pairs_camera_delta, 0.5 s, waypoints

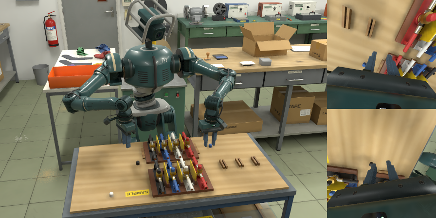R -175 162 1482, -1 90 44, -53 -37 76, 29. L 218 162 1483, -1 90 43, -96 11 -27, 29. Base. Camera 903, 0 -90 -44

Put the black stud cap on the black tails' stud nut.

R: position x=+0 y=+0 z=+0 | L: position x=-1 y=+0 z=+0 rotation rx=+0.1 ry=+0.0 rz=+0.0 | base forward=-12 left=-79 turn_left=+11.9
